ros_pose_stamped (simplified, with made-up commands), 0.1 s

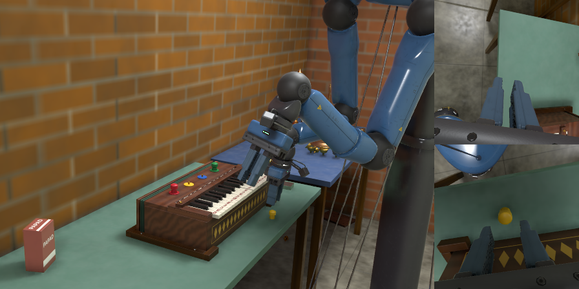R 301 -145 72, 9 -9 -99, 70 72 0, 38. L 576 305 322, 46 8 -88, 58 -78 23, 15. Base. Camera 946 1241 677, -29 -92 -27, -96 29 4
right_pose: {position: {x: 0.3006, y: -0.1450, z: 0.0718}, orientation: {x: 0.376, y: 0.924, z: -0.023, w: 0.059}}
right_gripper: {position: 0.0380}
left_pose: {position: {x: 0.5762, y: 0.3048, z: 0.3223}, orientation: {x: 0.912, y: 0.331, z: 0.238, w: 0.041}}
left_gripper: {position: 0.0145}
base: {forward: 0.0000, left: 0.0000, turn_left: 0.000}

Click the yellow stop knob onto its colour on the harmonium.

right_pose: {position: {x: 0.2996, y: -0.1456, z: 0.0561}, orientation: {x: 0.376, y: 0.924, z: -0.023, w: 0.058}}
left_pose: {position: {x: 0.5761, y: 0.3048, z: 0.3223}, orientation: {x: 0.912, y: 0.331, z: 0.238, w: 0.041}}
base: {forward: 0.0002, left: 0.0000, turn_left: 0.000}
